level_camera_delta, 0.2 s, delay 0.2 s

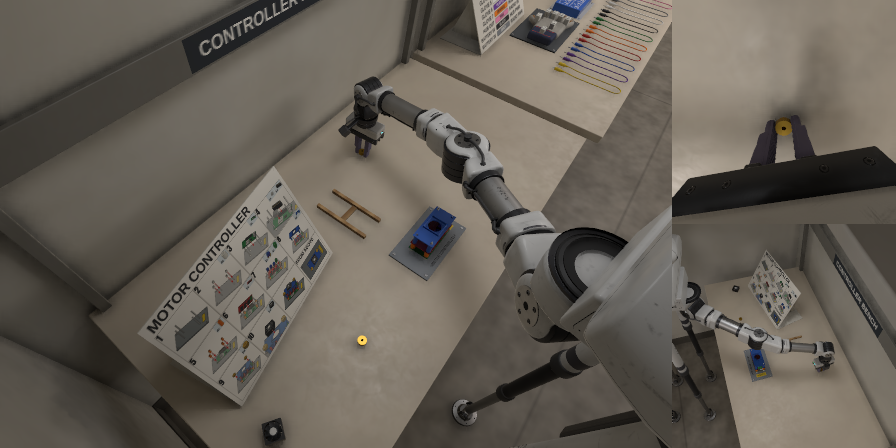R 104 885 884, 0 100 1, -81 0 58, 21. Base. Camera 900, 2 83 56, 100 -2 0

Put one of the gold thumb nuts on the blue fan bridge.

R504468490500492500479 B500500500
